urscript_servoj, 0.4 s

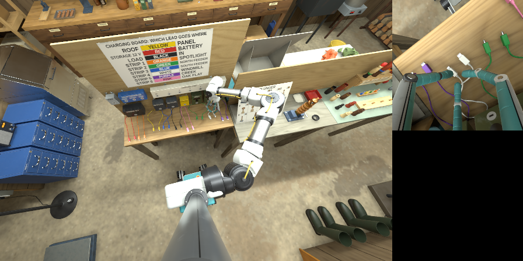R joints 107 46 -123 99 103 -74 23, 561 -296 77, -13 -2 -99, 91 39 -12, 21, tips 0 -17 199, 14 8 200, -14 9 200. Torso joints 428. Base. Camera 40 -23 1048, 36 -9 -93, -24 -97 0
servoj([1.8754, 0.8114, -2.1553, 1.7336, 1.8025, -1.2833, 0.3997])
rq_move(225)
set_thumb([0.000, -0.017, 0.199])
set_index([0.014, 0.008, 0.200])
set_middle([-0.014, 0.009, 0.200])
set_torso([0.428])
set_base([0.000, 0.000, 0.0000])

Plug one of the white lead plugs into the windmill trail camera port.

servoj([1.7940, 0.7360, -2.1705, 1.5230, 1.8915, -1.3213, 0.5563])
set_thumb([0.000, -0.016, 0.200])
set_index([0.015, 0.008, 0.200])
set_middle([-0.015, 0.009, 0.200])
set_base([0.000, 0.000, -0.0001])
